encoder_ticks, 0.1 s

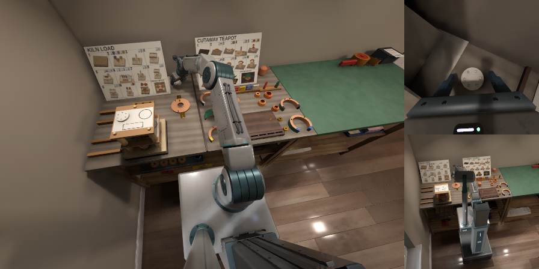R joints 1 66 25 54 -13 31 -19, 840 174 863, 47 29 -83, 52 -85 0, 80. Torso joints 497. Base. Camera -10 138 1493, 51 -9 -86, -17 -99 0
2065,2799,2330,2667,1896,2405,1832,80,497,0,0,2048

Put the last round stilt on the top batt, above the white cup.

2066,2803,2330,2670,1896,2398,1831,80,497,0,0,2048
